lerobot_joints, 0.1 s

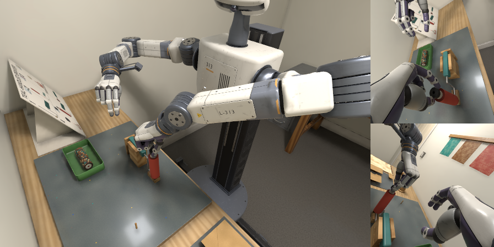R joints 70 69 -66 122 104 -28 -17, 501 -120 230, 29 50 -82, 41 71 57, 46, tips 15 16 125, 24 77 126, 7 77 126, -10 40 66, -22 39 59. L joints -50 143 49 117 116 -29 -4, 471 63 173, 0 0 -100, -42 91 0, 0, tips 2 -37 124, 28 -58 125, 7 -45 69, -10 -42 62, -21 -40 56. Torso joints 643. Base. Camera 705 472 647, -52 -59 -62, -77 64 4
{"right_j1.pos": 70.2, "right_j2.pos": 68.8, "right_j3.pos": -65.9, "right_j4.pos": 122.4, "right_j5.pos": 103.7, "right_j6.pos": -27.7, "right_j7.pos": -17.3, "right_grip.pos": 48, "right_thumb_x.pos": 14.8, "right_thumb_y.pos": 16.4, "right_thumb_z.pos": 124.6, "right_index_x.pos": 23.6, "right_index_y.pos": 77.0, "right_index_z.pos": 125.5, "right_middle_x.pos": 6.7, "right_middle_y.pos": 77.2, "right_middle_z.pos": 125.7, "right_ring_x.pos": -10.1, "right_ring_y.pos": 40.5, "right_ring_z.pos": 66.0, "right_little_x.pos": -21.6, "right_little_y.pos": 39.4, "right_little_z.pos": 59.3, "left_j1.pos": -49.8, "left_j2.pos": 142.8, "left_j3.pos": 49.2, "left_j4.pos": 117.1, "left_j5.pos": 116.4, "left_j6.pos": -28.5, "left_j7.pos": -3.8, "left_grip.pos": 0, "left_thumb_x.pos": 1.8, "left_thumb_y.pos": -36.6, "left_thumb_z.pos": 123.7, "left_index_x.pos": 28.0, "left_index_y.pos": -57.9, "left_index_z.pos": 125.0, "left_middle_x.pos": 6.9, "left_middle_y.pos": -44.9, "left_middle_z.pos": 69.0, "left_ring_x.pos": -9.9, "left_ring_y.pos": -41.7, "left_ring_z.pos": 62.1, "left_little_x.pos": -21.1, "left_little_y.pos": -40.4, "left_little_z.pos": 56.1, "t1.pos": 642.8, "forward.pos": 0.0, "left.pos": 0.0, "turn_left.pos": 0.0}

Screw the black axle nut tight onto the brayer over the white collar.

{"right_j1.pos": 70.2, "right_j2.pos": 68.8, "right_j3.pos": -65.9, "right_j4.pos": 122.4, "right_j5.pos": 103.7, "right_j6.pos": -27.7, "right_j7.pos": -17.3, "right_grip.pos": 48, "right_thumb_x.pos": 14.9, "right_thumb_y.pos": 16.3, "right_thumb_z.pos": 124.5, "right_index_x.pos": 23.6, "right_index_y.pos": 76.9, "right_index_z.pos": 125.6, "right_middle_x.pos": 6.7, "right_middle_y.pos": 77.2, "right_middle_z.pos": 125.7, "right_ring_x.pos": -10.1, "right_ring_y.pos": 40.5, "right_ring_z.pos": 65.5, "right_little_x.pos": -21.4, "right_little_y.pos": 39.3, "right_little_z.pos": 58.4, "left_j1.pos": -49.8, "left_j2.pos": 142.8, "left_j3.pos": 49.2, "left_j4.pos": 117.0, "left_j5.pos": 116.4, "left_j6.pos": -28.5, "left_j7.pos": -3.9, "left_grip.pos": 6, "left_thumb_x.pos": 2.2, "left_thumb_y.pos": -30.6, "left_thumb_z.pos": 123.7, "left_index_x.pos": 28.5, "left_index_y.pos": -63.0, "left_index_z.pos": 124.9, "left_middle_x.pos": 6.8, "left_middle_y.pos": -44.9, "left_middle_z.pos": 68.3, "left_ring_x.pos": -9.9, "left_ring_y.pos": -41.6, "left_ring_z.pos": 62.1, "left_little_x.pos": -21.1, "left_little_y.pos": -40.5, "left_little_z.pos": 55.7, "t1.pos": 642.8, "forward.pos": 0.0, "left.pos": -0.1, "turn_left.pos": 0.0}
